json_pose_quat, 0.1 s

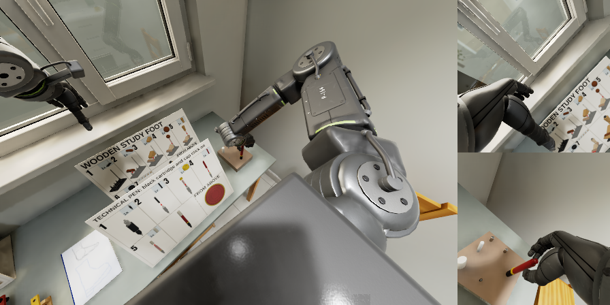R 416 -348 135, 0 0 -100, 13 -99 0, 24, tips 12 21 104, 20 58 105, 6 58 105, -9 34 55, -18 33 48. L 564 75 442, 0 0 -100, -100 0 0, 81, tips 13 10 103, 18 -89 104, 3 -90 105, -11 -90 102, -24 -88 86. Base. Head -36 55. Camera 112 -43 705, 46 -34 -82, -59 -81 0
{"right": {"position": [0.416, -0.348, 0.135], "rotation": [0.001, 0.998, 0.065, 0.001], "gripper": 0.024, "thumb": [0.012, 0.021, 0.104], "index": [0.020, 0.058, 0.105], "middle": [0.006, 0.058, 0.105], "ring": [-0.009, 0.034, 0.055], "little": [-0.018, 0.033, 0.048]}, "left": {"position": [0.564, 0.075, 0.442], "rotation": [0.000, 0.707, -0.707, -0.001], "gripper": 0.081, "thumb": [0.013, 0.010, 0.103], "index": [0.018, -0.089, 0.104], "middle": [0.003, -0.090, 0.105], "ring": [-0.011, -0.090, 0.102], "little": [-0.024, -0.088, 0.086]}, "base": [0.000, 0.000, 0.000], "head": [-0.630, 0.965]}

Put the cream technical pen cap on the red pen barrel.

{"right": {"position": [0.416, -0.348, 0.141], "rotation": [0.000, 0.994, 0.111, 0.000], "thumb": [0.013, 0.022, 0.104], "index": [0.020, 0.058, 0.106], "ring": [-0.009, 0.034, 0.056], "little": [-0.018, 0.033, 0.049]}}
